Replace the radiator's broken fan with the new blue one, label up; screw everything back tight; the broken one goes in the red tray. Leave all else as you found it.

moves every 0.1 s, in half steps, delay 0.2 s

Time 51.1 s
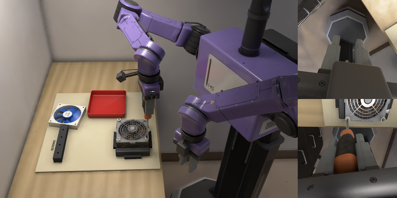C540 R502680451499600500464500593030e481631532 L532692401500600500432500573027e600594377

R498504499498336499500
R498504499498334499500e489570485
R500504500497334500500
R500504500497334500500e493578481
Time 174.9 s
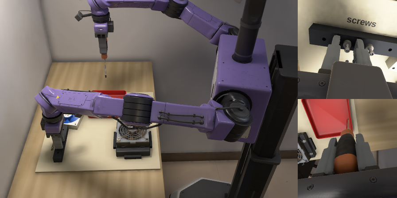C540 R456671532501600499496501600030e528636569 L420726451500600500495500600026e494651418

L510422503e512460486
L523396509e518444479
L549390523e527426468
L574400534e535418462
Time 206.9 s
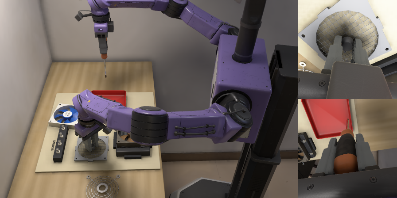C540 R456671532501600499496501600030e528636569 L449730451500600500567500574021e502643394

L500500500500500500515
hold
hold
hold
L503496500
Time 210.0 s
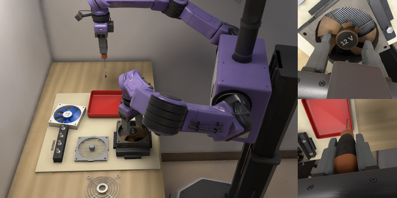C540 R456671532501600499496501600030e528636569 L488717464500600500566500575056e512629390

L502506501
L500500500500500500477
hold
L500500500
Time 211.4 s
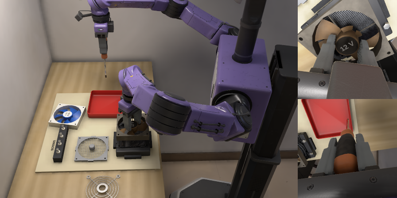C540 R456671532501600499496501600030e528636569 L488710464500600500566500575041e513627389

hold
hold
hold
B500500499
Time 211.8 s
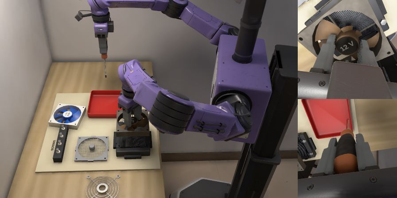C540 R456671532501600499496501600030e528636569 L488706464500600500566500575041e515626388

B500500490
B500500473
B500500452
R502500507 L500498506 B500500438
L502498507 B500500433
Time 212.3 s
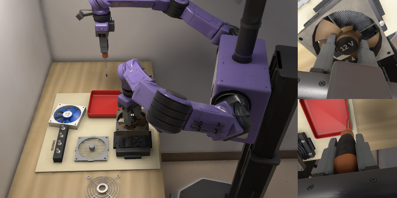C540 R457671535501600500498500600030e531636571 L487706466500600500568500573041e513626390

R503500505 B500500436
B500500446
B500500462
R500498494 B500500482
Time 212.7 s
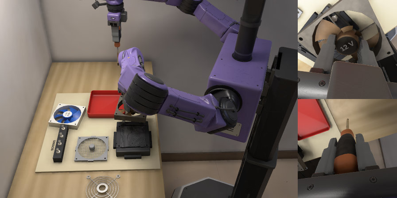C540 R469671559500600499516501599030e548636581 L487706486500600500580500560041e498625406

hold
R497498495 L498500496
hold
hold
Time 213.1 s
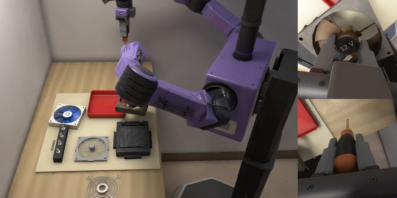C540 R475671568500600499523501597030e555636584 L488706493500600500584500554041e493625413

hold
hold
L484500513500498500500
L465500526500494500500
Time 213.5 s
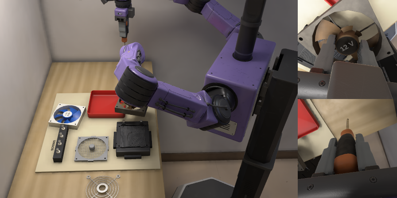C540 R475671567500600499522501597030e554636584 L487706493500600500584500554041e494626413

L436504548500488500500
L413506565500480500500e476510572
L396508577502476501500e473518587
L388512583502472501500e472526595
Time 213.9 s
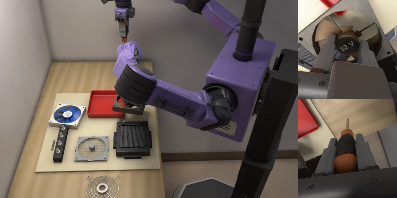C540 R475671567500600499522501597030e554636584 L484706495501600500583500556041e493625416

L394524578502474501500e475532594
L406538570500476503500e478538588
L435550549500484503500
L460552529500490503500
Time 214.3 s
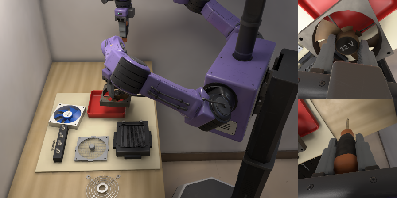C540 R474671567500600499522501597030e554636584 L467708507501600500574500567041e489629430

L481540513
L495522503502498501500
hold
hold
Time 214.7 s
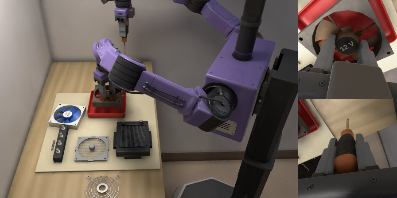C540 R474671567500600499522501597030e554636584 L459716514500600499569500572041e486634439

hold
hold
L500514500
L500528500
L500544500
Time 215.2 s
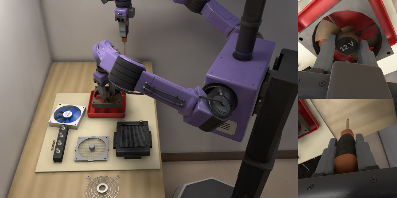C540 R475671567500600499522501597030e554636584 L459717514500600500569500572041e486634439

L500548500
L500544500
L501536498
L501522498
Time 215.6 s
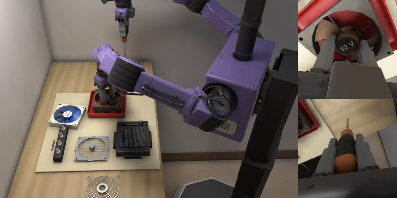C540 R475671567500600499522501597030e554636584 L459722514500600500569500572041e485636441

Le496510499
hold
hold
hold
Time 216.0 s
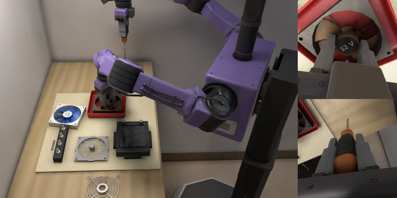C540 R475671567500600499522501597030e554636584 L459727514500600500569500572041e484638441

hold
L500500500500500500515
hold
hold
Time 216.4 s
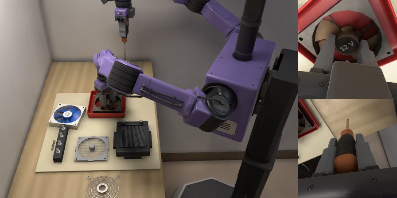C540 R475671567500600499522501597030e554636584 L459727514500600500569500572041e484639441

hold
L500490500
L498472499
L493442496
L485414493
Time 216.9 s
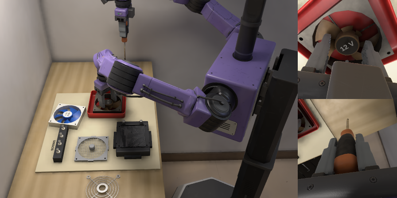C540 R475671567500600499522501597030e554636584 L459727514500600500569500572056e484639441

L467400483e512470476
L447398473500504500500e509478474
L423420461500508500500e501496474
L399448452500512500500e493514481
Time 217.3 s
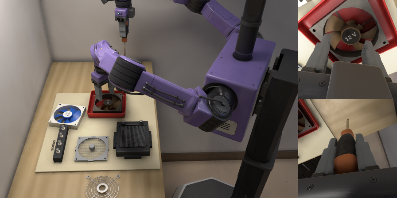C540 R475671567500600499522501597030e554636584 L456714513500600500569500572056e486634439

L385476444500514500500e485530490
L377492441500516500500e481540497
L377500441500516500500e481544507
L382500442499516502500e483546517
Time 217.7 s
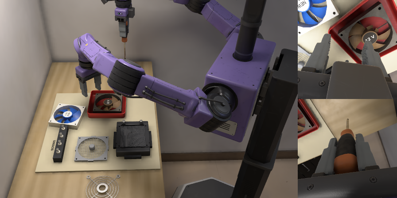C540 R475671567500600499522501597030e554636584 L441706506500600500573500568056e485635436

L396502449499514502500
L417500459499512502500
L444502473
L469500484
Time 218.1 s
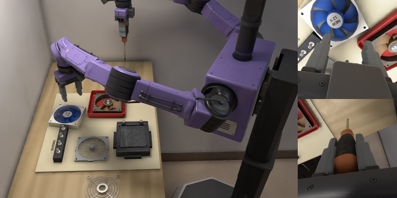C540 R475671567500600499522501597030e554636584 L423706497500600500579500562056e483642437

hold
hold
hold
hold
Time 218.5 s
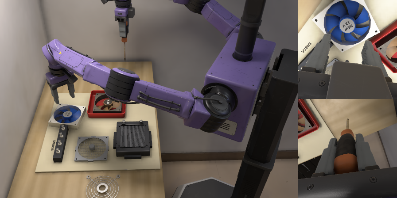C540 R475671567500600499522501597030e554636584 L418706494500600500580500560056e482645440

L500518500
L500538500
L500570500
L500590500
L501594498
L501584498
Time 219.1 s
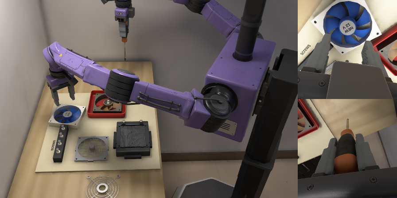C540 R475671567500600499522501597030e554636584 L418710494500600500580500560056e481647440

L503566500
L501550498
L502532501
hold
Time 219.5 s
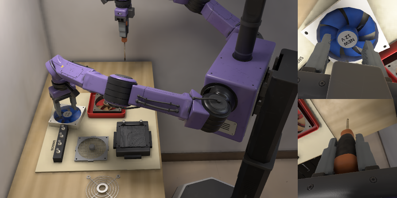C540 R474671567500600499522501597030e554636584 L418724494500600500580500560056e480652441

hold
L500500500502500501477
hold
hold
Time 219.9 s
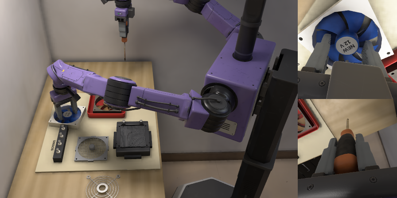C540 R475671567500600499522501597030e554636584 L418728494500600500580500560056e480653441

hold
L500496500
L500486500
L500470500e498494496
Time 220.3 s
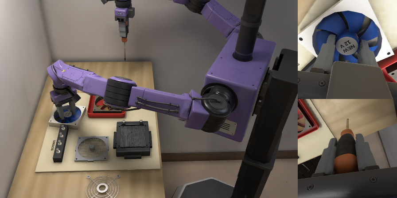C540 R475671567500600499522501597030e554636584 L418728494500600500580500560041e480653440

L500450500
L501432498
L501414498
L503404500
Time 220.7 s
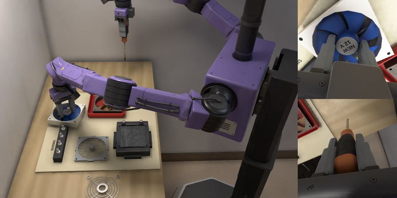C540 R474671567500600499522501597030e554636584 L418724494500600500580500560041e480652440

L502410501
L502428501
L500454500
hold
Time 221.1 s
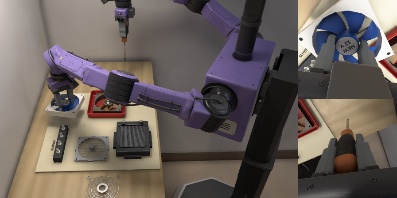C540 R475671567500600499522501597030e554636584 L418710494499600501580500560041e481646439

hold
L500496500
hold
hold
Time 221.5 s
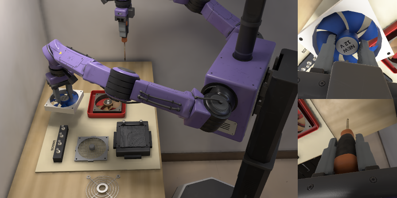C540 R474671567500600499522501597030e554636584 L418706494500600500580500560041e482644440

hold
B500500501
B500500510
B500500527
R500498497 L501500496 B500500547
R498498493 L499500492 B500500562
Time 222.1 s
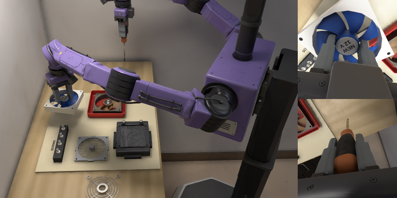C540 R473671566500600499521501598030e554636583 L418706492500600500579500561041e482644439

R498498490 B500500568
B500500567
B500500557
B500500541
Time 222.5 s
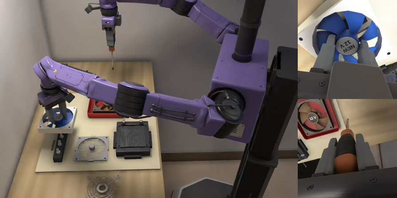C540 R460671544501600499504501600030e539636576 L418706462500600500568500573041e490644422

B500500520
R502500507 L500498506
hold
L500498506
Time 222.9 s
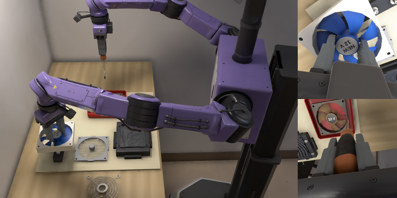C540 R455671529501600500494500600030e527636568 L421706444499600501560500580041e498644409

hold
hold
R501498498
hold
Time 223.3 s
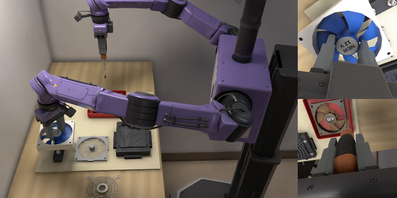C540 R455671531501600499495501600030e527636569 L421706445500600500561500579041e497644410

hold
L520498507
L543500511
L577500521500502500500
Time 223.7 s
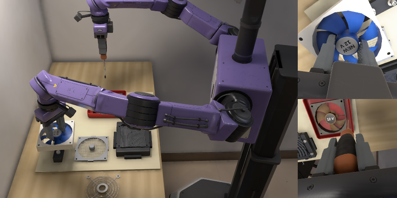C540 R455671531501600499495501600030e527636569 L421706445500600500561500579041e497644410

L603502527
L625502535500504500500e540456431
L636504537501504498500
L642504539500506497500
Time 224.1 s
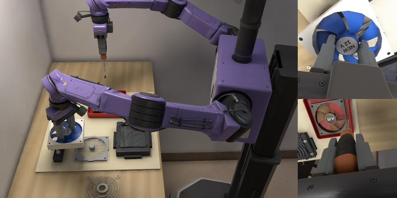C540 R455671531501600499495501600030e527636569 L431707448499600500561501579041e501639404

L644504538
L644504538500504497500e538468461
L645504539500504497500e534472466
L645504539500504497500e530476473
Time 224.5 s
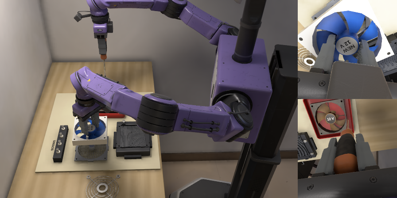C540 R455671531501600499495501600030e527636569 L452707454499600500563501577041e507633394

L642506539498506499500e527474484
L632516536
L618530531500504500500
L586542523
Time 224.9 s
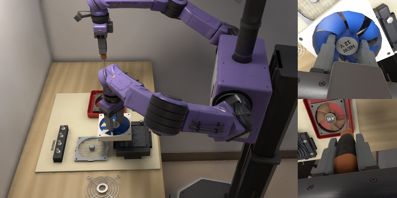C540 R455671531501600499495501600030e527636569 L474708460499600500565501576041e512629390

L554546514
L526536506
hold
hold
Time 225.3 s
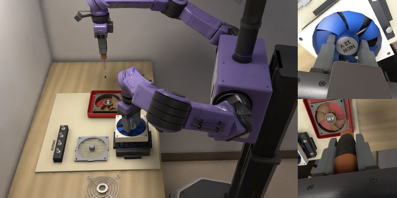C540 R455671531501600499495501600030e527636569 L487714464499600500566501575041e513626390

hold
hold
hold
L500504500503500497500
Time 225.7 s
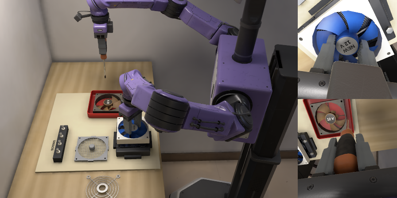C540 R455671531501600499495501600030e527636569 L488716464500600500566500575041e513627391

L500508500505500494500
L500512500506500492500
L500514500506500492500
L502512501e493520489
L502510501e494516492
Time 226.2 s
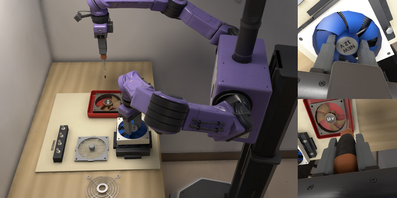C540 R455671531501600499495501600030e527636569 L488717464502600502566497575041e512628390

L498504499503500500500e498510493
L497502497e500506494
L495500496
L497500495500500500500
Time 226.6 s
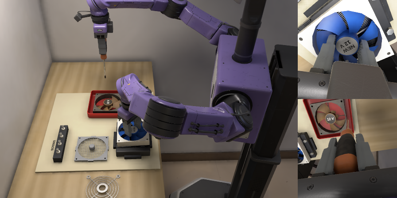C540 R455671531501600499495501600030e527636569 L488719464504600504566494575041e511631389

L497500497499500502500
L498502499496500502500
L500504500495500503500
L500506500493500505500
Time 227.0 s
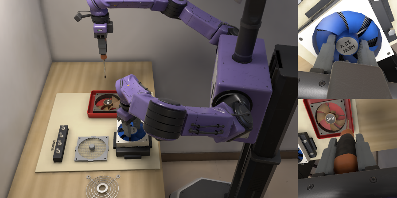C540 R455671531501600499495501600030e527636569 L487719463504600505566494575041e511631388

L502506501495500506500
L503508503495500506500
hold
hold
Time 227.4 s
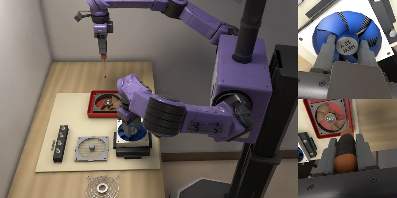C540 R455671531501600499495501600030e527636569 L487720463502600502566498575041e511630390

hold
hold
hold
hold
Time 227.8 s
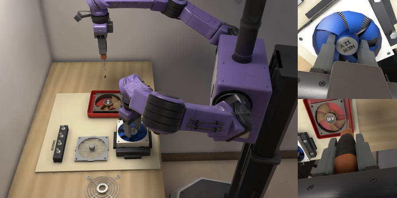C540 R455671531501600499495501600030e527636569 L488721464500600500566500575041e511629392

L500500500500500500515
hold
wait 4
L500490500
L498472499
